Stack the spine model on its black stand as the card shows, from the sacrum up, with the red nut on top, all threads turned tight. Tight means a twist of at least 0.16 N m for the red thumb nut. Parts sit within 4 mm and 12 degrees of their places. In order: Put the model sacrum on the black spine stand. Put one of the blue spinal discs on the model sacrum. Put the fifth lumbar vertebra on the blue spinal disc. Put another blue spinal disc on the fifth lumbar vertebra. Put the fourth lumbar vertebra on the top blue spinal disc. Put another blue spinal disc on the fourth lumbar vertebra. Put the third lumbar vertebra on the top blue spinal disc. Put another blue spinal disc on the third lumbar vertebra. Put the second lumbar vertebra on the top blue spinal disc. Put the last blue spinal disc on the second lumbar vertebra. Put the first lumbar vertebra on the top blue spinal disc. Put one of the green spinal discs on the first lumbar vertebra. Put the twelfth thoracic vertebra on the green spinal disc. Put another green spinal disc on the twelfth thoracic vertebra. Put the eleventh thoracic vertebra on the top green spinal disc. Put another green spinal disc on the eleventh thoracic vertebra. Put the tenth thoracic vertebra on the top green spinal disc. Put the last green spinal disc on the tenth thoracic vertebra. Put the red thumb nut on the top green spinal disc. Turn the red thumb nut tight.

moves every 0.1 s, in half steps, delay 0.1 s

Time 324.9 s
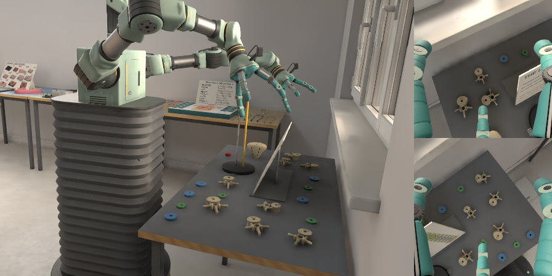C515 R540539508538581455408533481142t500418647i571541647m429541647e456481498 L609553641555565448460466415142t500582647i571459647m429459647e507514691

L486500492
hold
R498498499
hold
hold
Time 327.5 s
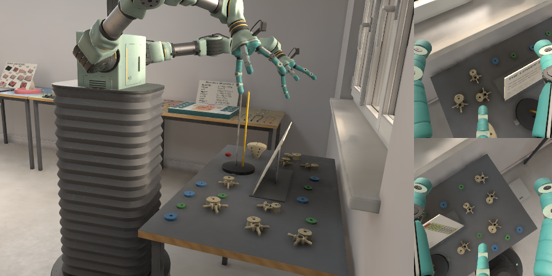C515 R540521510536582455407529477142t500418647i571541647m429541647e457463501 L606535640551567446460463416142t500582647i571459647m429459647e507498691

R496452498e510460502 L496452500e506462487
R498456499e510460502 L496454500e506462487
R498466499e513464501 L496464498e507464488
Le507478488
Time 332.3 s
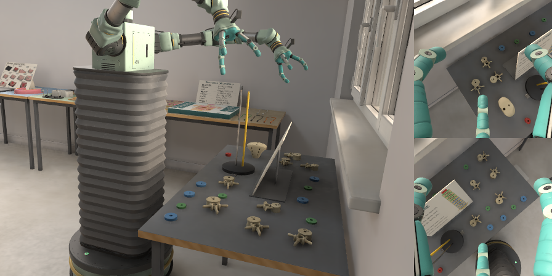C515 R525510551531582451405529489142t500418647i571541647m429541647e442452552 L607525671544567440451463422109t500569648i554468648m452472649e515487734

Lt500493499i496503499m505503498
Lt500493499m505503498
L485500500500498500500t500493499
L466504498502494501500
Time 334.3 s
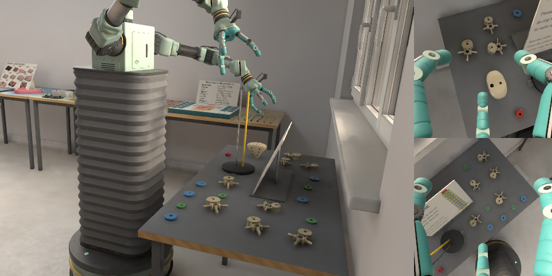C515 R525510551531582451405529489142t500418647i571541647m429541647e442452552 L578569679557572460480465408089t500556647i549472647m461477647e504516760

L479526493498486499500e459656459
L474532489498484499500e450668435
L471538486501480498500e442666412
L461554479501472498500e422680377
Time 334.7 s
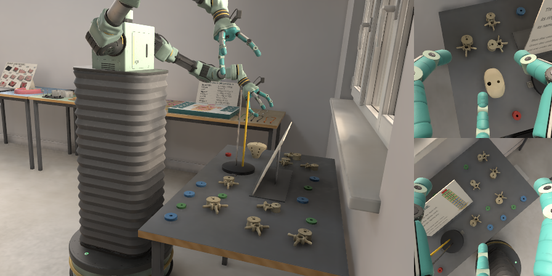C515 R525510551531582451405529489142t500418647i571541647m429541647e442452552 L575574678559572464486465407089t500556647i549472647m461477647e498541755

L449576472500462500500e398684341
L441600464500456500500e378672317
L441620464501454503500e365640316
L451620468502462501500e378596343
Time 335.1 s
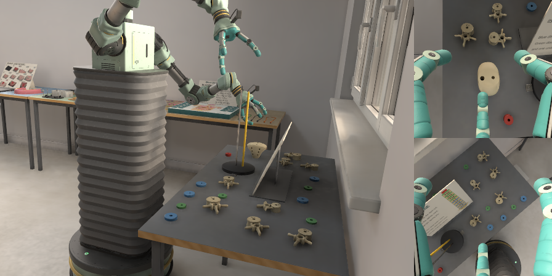C515 R525511551531582451405529489142t500418647i571541647m429541647e442452552 L568586675564572475503465406089t500556647i549472647m461477647e482571733

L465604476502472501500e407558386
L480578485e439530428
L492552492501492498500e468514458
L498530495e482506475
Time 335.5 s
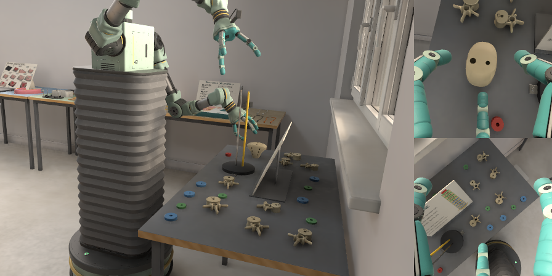C515 R525510551531582452405529489142t500418647i571541647m429541647e442452552 L561605671567574488521466408089t500556647i549472647m461477647e464584713

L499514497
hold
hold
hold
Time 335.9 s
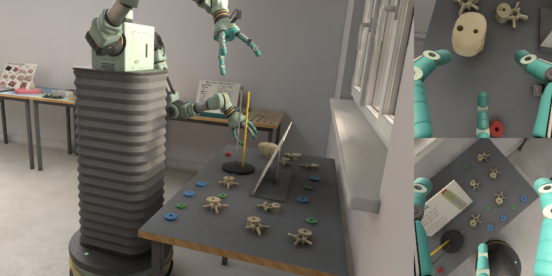C515 R525511551531582451405529489142t500418647i571541647m429541647e442452552 L561609671567573489522466409089t500556647i549472647m461477647e462585710

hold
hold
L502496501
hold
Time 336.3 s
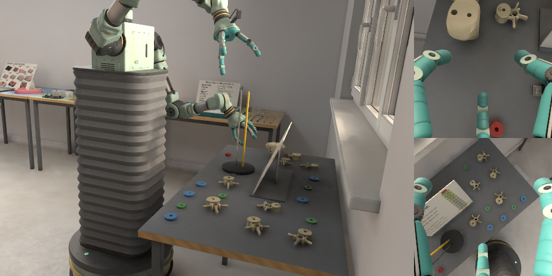C515 R525510551531582451405529489142t500418647i571541647m429541647e442452552 L561609670567573489522466409089t500556647i549472647m461477647e462585710

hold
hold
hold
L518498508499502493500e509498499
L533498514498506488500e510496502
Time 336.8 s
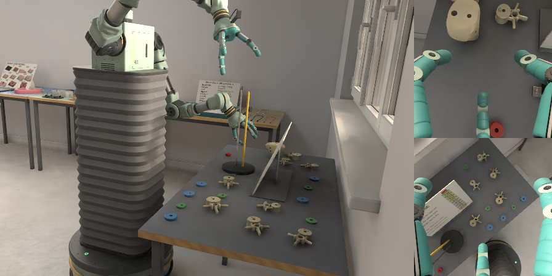C515 R525510551531582451405529489142t500418647i571541647m429541647e442452552 L561609670567573489522466409089t500556647i549472647m461477647e462585709

L535498530497512488500e506498516
L527494538497518492500e508498527
L555488534500514500500
L592480520501504507500
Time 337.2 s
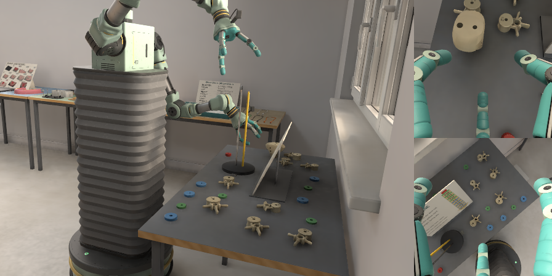C515 R525511551531582452405529489142t500418647i571541647m429541647e442452552 L567609675570569483513464408089t500556647i549472647m461477647e463585712

L606482506502496510500
L590492499502494510500
L555504498
L530508500
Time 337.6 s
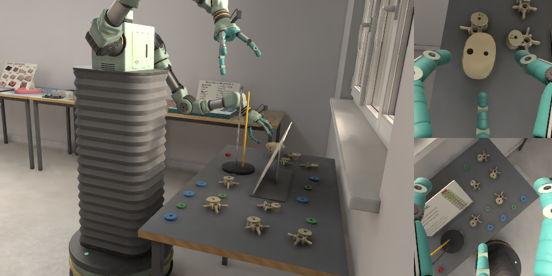C515 R525511551531582451405529489142t500418647i571541647m429541647e442452552 L583608676567573484516466407089t500556647i549472647m461477647e477577709

L511508500
hold
hold
hold
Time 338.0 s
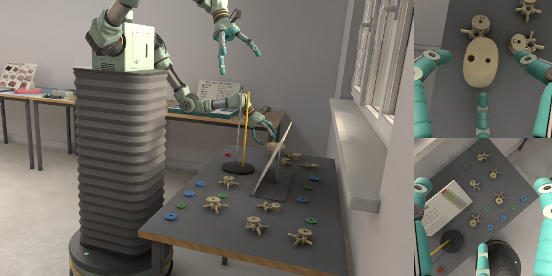C515 R525510551531582451405529489142t500418647i571541647m429541647e442452552 L586609676567573485516466407089t500556647i549472647m461477647e480575708

hold
hold
hold
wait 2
L504516502500498500500
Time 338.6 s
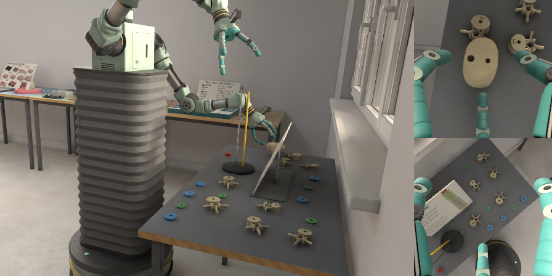C515 R525510551531582451405529489142t500418647i571541647m429541647e442452552 L586609676567573485516466407089t500556647i549472647m461477647e480575708

L510536502500496500500
L516554503500494500500
L516556503e523482497
L513548501
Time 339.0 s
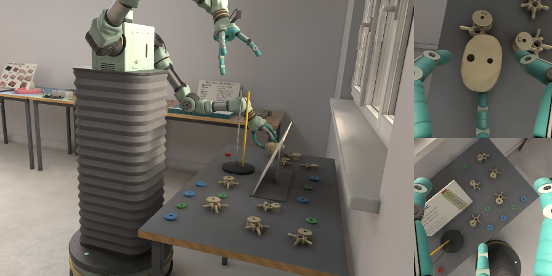C515 R525510551531582451405529489142t500418647i571541647m429541647e442452552 L588615676567573486519466408089t500556647i549472647m461477647e481574707

L507536503
L502524501
L500516500
hold
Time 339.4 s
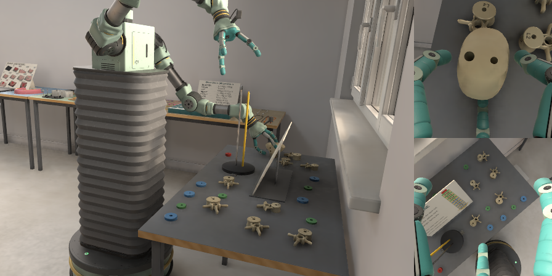C515 R525510551531582451405529489142t500418647i571541647m429541647e442452552 L590622676567573487519466408089t500556647i549472647m461477647e483572707

hold
hold
hold
Lt500485500i487507500
hold
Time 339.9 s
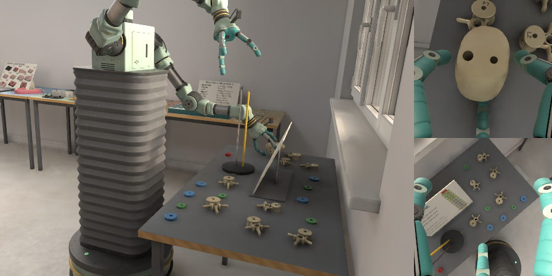C515 R525510551531582451405529489142t500418647i571541647m429541647e442452552 L590623676567573487519466408089t500556647i548472647m461477647e484572707

Li487507500
Li489506500
Lt500494499i489507500
Lt500491498i490507499
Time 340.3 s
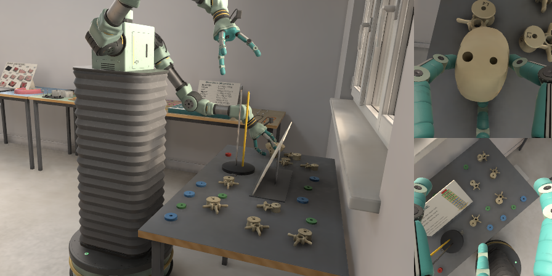C515 R525510551531582451405529489142t500418647i571541647m429541647e442452552 L590623676567573487519466408073t500544647i537477647m461477647e484572707

Lt500489498
Lt500487497
Lt500486497
Lt500487497
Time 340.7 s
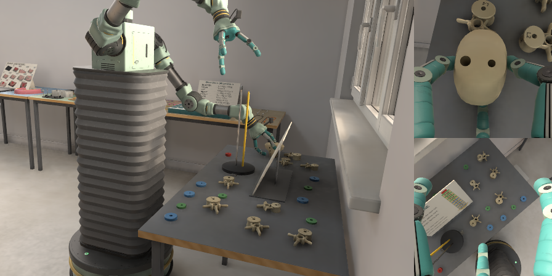C515 R525510551531582451405529489142t500418647i571541647m429541647e442452552 L590623676567573487519466408069t500540646i535477647m461477647e484572707

hold
hold
L497478503
L494460504500502500500
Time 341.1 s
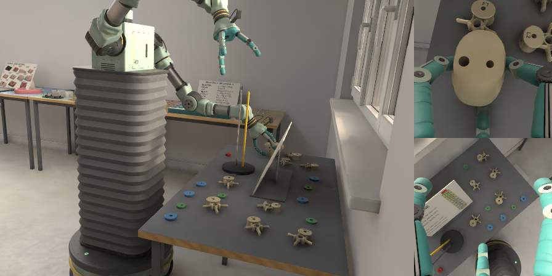C515 R525510551531582451405529489142t500418647i571541647m429541647e442452552 L590623676567573487519466408069t500538646i536475647m461477647e484572707

L472452503500512500500
L446456503499526497500
L411470505499546497500e448538580
L392474504499560497500e444534606
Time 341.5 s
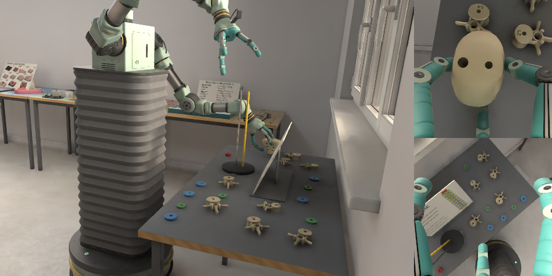C515 R525511551531582452405529489142t500418647i571541647m429541647e442452552 L585617676566573481511466407068t500537646i535474648m461477647e480575710

L383466500499570497500e453520621
L387452495499574497500
L396426488499576497500
L405406483498576499500
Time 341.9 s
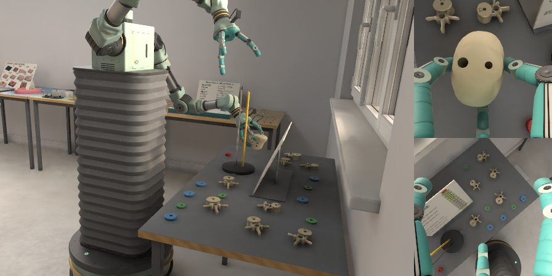C515 R525510551531582451405529489142t500418647i571541647m429541647e442452552 L566611675555572458475466409068t500537646i535474648m461477647e471580728

L413384476498574499500
L420370472498572499500
L430360466500568500500
L438356462500564500500
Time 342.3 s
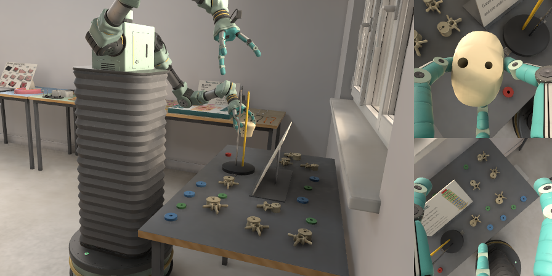C515 R525510551531582451405529489142t500418647i571541647m429541647e442452552 L551593671534571439440466427068t500537646i535474648m461477647e474573743

L445352457500558500500
L451352453500554500500e591414495
L453350447502548501500e592410478
L456352444502544501500e591408465
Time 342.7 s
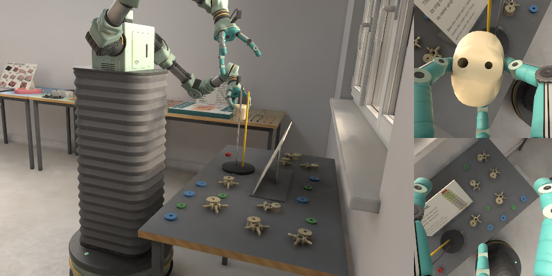C515 R525510551531582451405529489142t500418647i571541647m429541647e442452552 L542570663513572431420467451068t500537646i535474648m461477647e488560748

L456352440502540501500e588402457
L458354436500536500500e582402446
L458360434500532500500
L462368436500526500500
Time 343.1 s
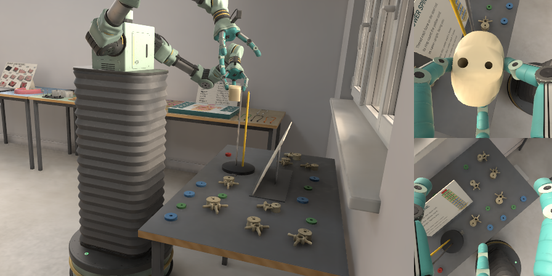C515 R525510551531582451405529489142t500418647i571541647m429541647e442452552 L534546653497573431410467470068t500537646i535474648m461477647e502544743

L468390447500520500500
L474414459500514500500
L481442472e522462464
L488460482
